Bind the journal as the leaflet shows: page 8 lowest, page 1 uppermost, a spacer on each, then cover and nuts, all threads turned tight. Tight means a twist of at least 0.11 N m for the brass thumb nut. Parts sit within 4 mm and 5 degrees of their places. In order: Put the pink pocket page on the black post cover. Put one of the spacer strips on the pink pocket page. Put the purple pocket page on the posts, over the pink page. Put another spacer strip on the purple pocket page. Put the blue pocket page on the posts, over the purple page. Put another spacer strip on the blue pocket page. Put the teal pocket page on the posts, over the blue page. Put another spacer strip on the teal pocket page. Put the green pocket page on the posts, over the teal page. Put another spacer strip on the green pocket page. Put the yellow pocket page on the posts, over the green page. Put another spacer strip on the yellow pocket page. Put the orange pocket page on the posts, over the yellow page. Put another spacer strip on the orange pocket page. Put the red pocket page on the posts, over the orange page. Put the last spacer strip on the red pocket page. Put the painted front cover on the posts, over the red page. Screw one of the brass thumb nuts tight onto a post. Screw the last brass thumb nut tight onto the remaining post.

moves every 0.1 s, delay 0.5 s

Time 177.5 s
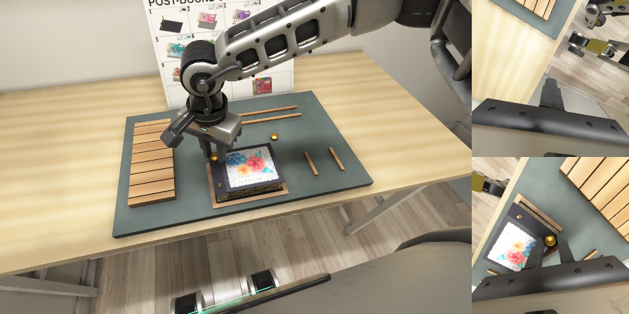C555 R488599320500600500403500523027e554517321 L418565271500600500545500411000e370525219 E485554

R500500500500441500500
R500500500500445500500
R501500500500465500500
R500500500500487500500
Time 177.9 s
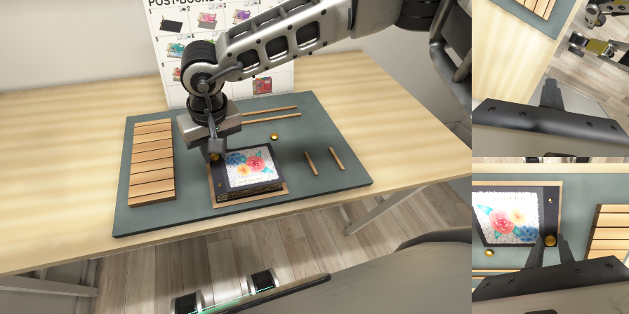C555 R488599320500600500421500439027e555519321 L418565271500600500545500411000e370525219 E485554

hold
R500500500500500500500
hold
R500500500500500500473
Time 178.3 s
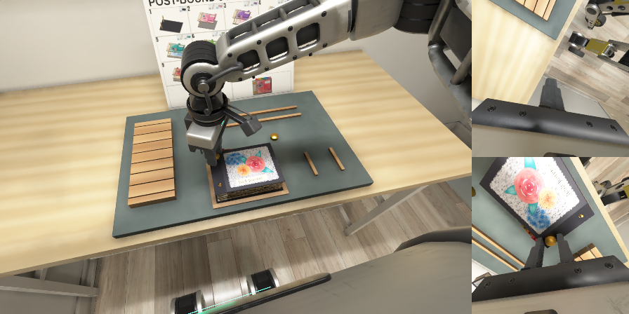C555 R488599320500600500482500402027e555519321 L418565271500600500545500411000e370525219 E485554

hold
hold
hold
R500500500500504500500
R500500500500525500500
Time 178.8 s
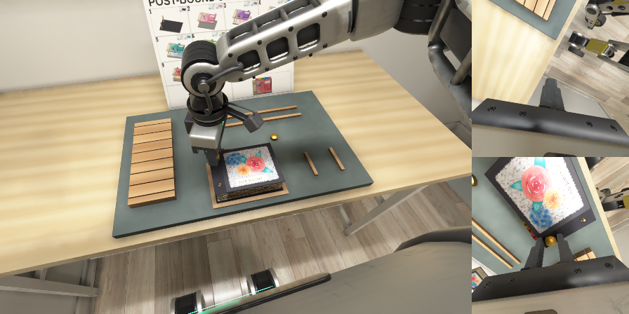C555 R488599320500600500484500401021e555519321 L418565271500600500545500411000e370525219 E485554

R500500500500547500500
R500500500500557500500e499497500
R500500500500560500500
R500500500500560500500e498495499
R500500500500560500500
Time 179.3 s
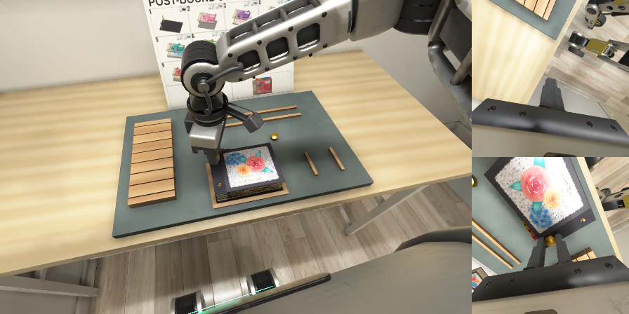C555 R488599320500600500478500402021e555519321 L418565271500600500545500411000e370525219 E485554

R500500500500560500500
R500500500500560500500
R500500500500560500500e498496500
R500500500500560500500
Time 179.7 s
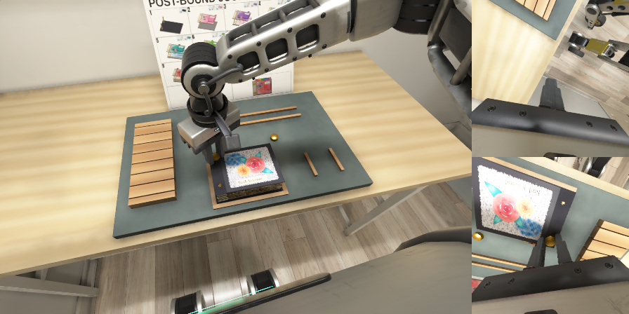C555 R488600320500600500412500452021e555518321 L418565271500600500545500411000e370525219 E485554

R500500500500560500500
R500500500500560500500e498495499
R500500500500560500500
R500500500500560500500
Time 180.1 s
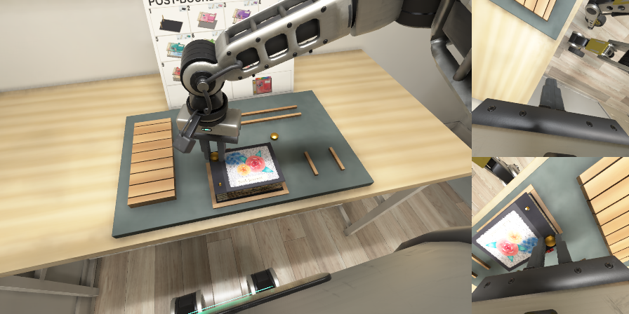C555 R488599320500600500407500537021e554517321 L418565271500600500545500411000e370524219 E485554

R500500500500560500500
R500500500500560500500
R500500500500560500500e498494499
R500500500500560500500
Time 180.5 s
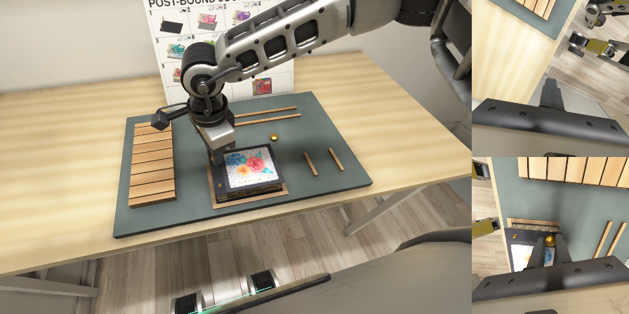C555 R488600320500600500471500596021e553515321 L418565271500600500545500411000e370525219 E485554

R500500499500560500500
R500500499500560500500e495492498
R500500500500560500500
R500500500500560500500
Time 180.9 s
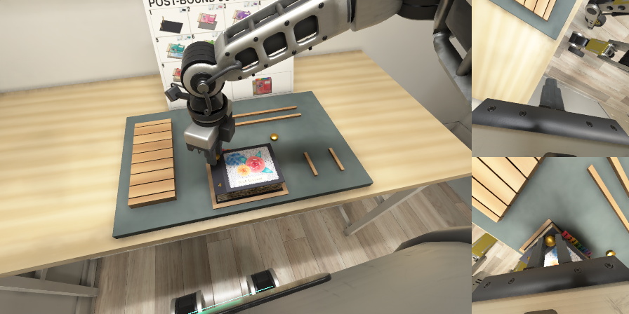C555 R488600320500600500556500583021e553514321 L418565271500600500545500411000e370525219 E485554

R500500500500560500500
R500500500500560500500
R500500500500560500500
R500500500500556500500
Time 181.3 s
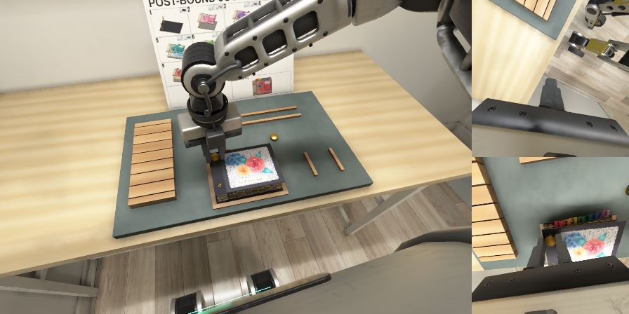C555 R488600320500600500600500509021e551511320 L418565271500600500545500411000e370525219 E485554

R500500500500536500500
hold
R500500500500502500500
hold
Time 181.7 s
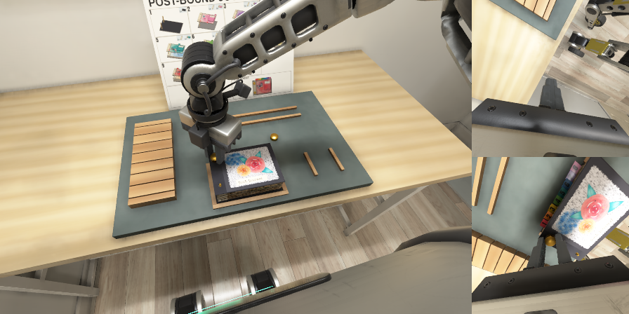C555 R488600320500600500570500428021e550509319 L418565271500600500545500411000e370525219 E485554

R500500500500500500510
R500500500500500500506
hold
hold
